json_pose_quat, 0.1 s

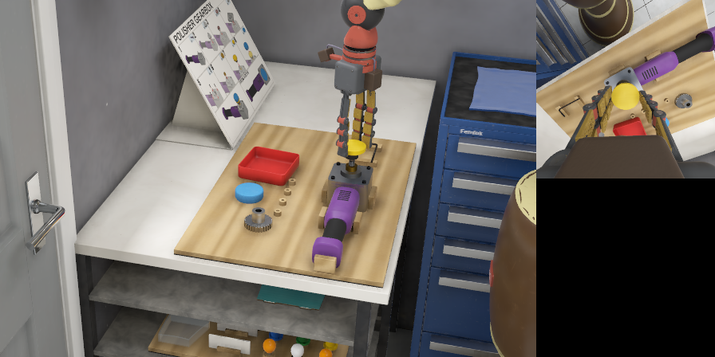R 505 -83 152, 0 0 -100, 48 88 0, 53. Base. Camera 385 1549 943, 15 -87 -48, -98 -19 2
{"arm": {"position": [0.505, -0.083, 0.152], "rotation": [0.002, -0.249, -0.969, 0.000], "gripper": 0.053}, "base": [0.000, 0.000, 0.000]}

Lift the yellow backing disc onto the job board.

{"arm": {"position": [0.517, -0.062, 0.163], "rotation": [0.002, -0.313, -0.950, 0.000], "gripper": 0.042}}
